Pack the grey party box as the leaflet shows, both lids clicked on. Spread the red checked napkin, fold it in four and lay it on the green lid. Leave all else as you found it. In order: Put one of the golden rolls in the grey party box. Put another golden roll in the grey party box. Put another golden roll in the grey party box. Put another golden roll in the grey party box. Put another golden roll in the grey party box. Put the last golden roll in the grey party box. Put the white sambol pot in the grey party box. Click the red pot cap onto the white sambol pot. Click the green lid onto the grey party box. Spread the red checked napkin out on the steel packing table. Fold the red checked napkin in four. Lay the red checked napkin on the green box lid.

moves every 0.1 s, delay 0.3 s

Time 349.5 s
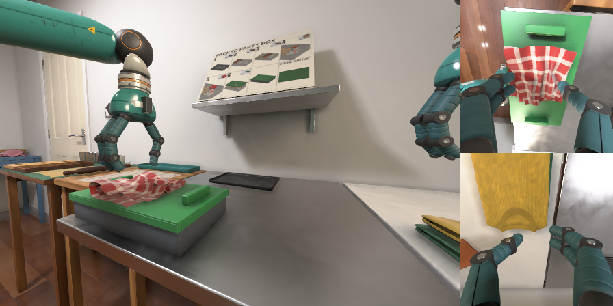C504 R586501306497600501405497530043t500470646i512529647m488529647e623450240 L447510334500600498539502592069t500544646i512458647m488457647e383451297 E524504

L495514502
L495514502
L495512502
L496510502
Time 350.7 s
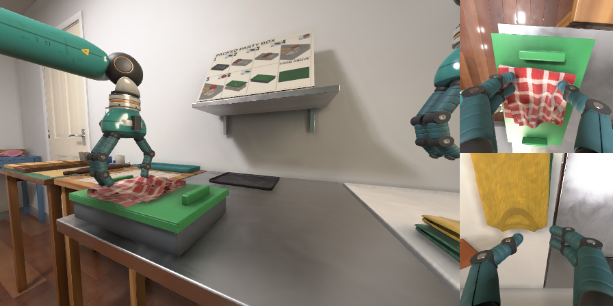C504 R586501306497600501405497530043t500470646i512529647m488529647e623450240 L440517337500600498540502592069t500544646i512458647m488457647e381450293 E524504

L521470491
L515480494
L508490497500500500500e505497505
L503497499
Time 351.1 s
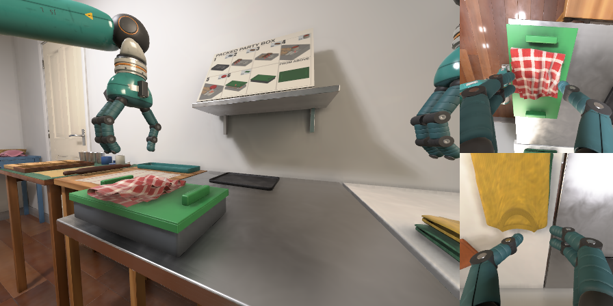C504 R586501306497600501405497530043t500470646i512529647m488529647e623450240 L447499334500600498539502592070t500544645i512458647m488457647e384450297 E524504

hold
hold
L505507499t500496500i500504500m500504500
L512514498t500497500i500502500m500502500
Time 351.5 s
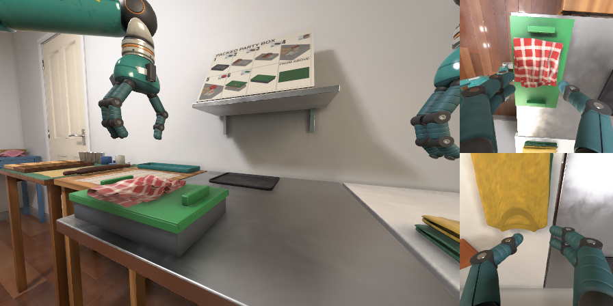C504 R586501306497600501405497530043t500470646i512529647m488529647e623450240 L451494333499600498540502592070t500544645i512458647m488457647e386449300 E524504

L520524496t500493499i500505499m500505499
L526531494t500499500i500501500m500501500
L527535494t500494499i500505499m500505499
L524536494499500500500t500500501i500501500m500501500
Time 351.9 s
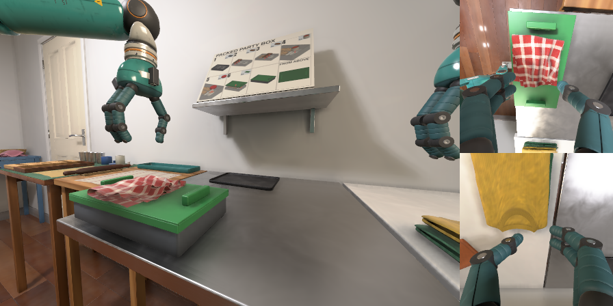C504 R586502306497600501405497530043t500470646i512529647m488529647e623450240 L454497332500600498540502592066t500542646i512459647m488459647e387450302 E524504

L515532496
L506526498500500500500e505505505
L502521499t500501500
L501516500
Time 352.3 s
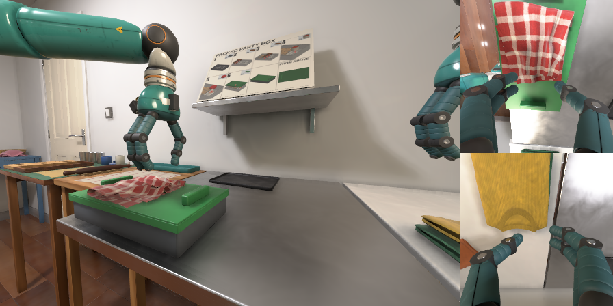C504 R586502306497600501405497530043t500470646i512529647m488529647e623450240 L464511330499600498540503592058t500538645i512463646m488463646e393455309 E524504

L500510500
hold
hold
L499502499t500502500i500498500m500498500
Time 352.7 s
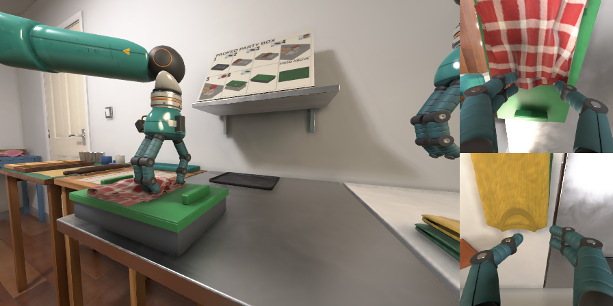C504 R586501306497600501405497530043t500470646i512529647m488529647e623450240 L466520329499600497540503592060t500539646i512462646m488462646e395457311 E524504

L498502498t500511500i500490500m500490500
L498502498t500514500i500489500m500489500
L499502498t500514500i500490500
L499502498t500512500i500493500m500496500
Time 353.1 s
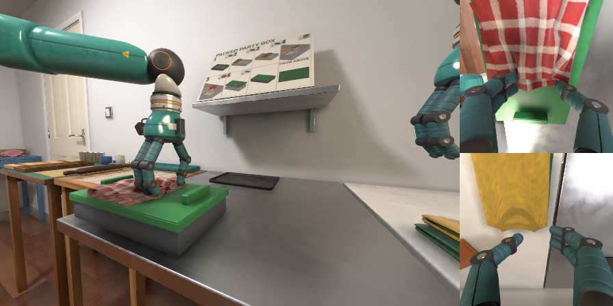C504 R586501306497600501405497530043t500470646i512529647m488529647e623450240 L466521329500600498540502592060t500539645i512462646m488462646e394457311 E524504

L499502498i500495500
L499502498
L499502498t500503499
L499502498
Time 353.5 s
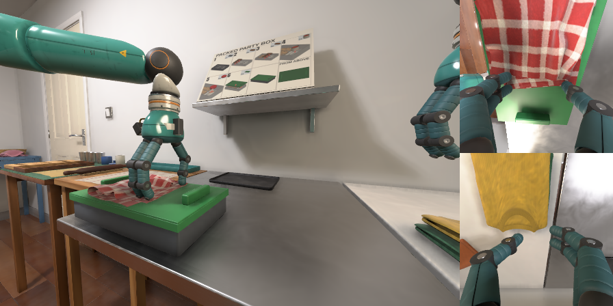C504 R586501306497600501405497530043t500470646i512529647m488529647e623450240 L466521328500600498540502592082t500551645i512452647m488452646e394457311 E524504

L499502498t500500499
Lt500494501i500502500m500503500
Lt500489501i500505500m500505500
Lt500485501i500508500m500508500
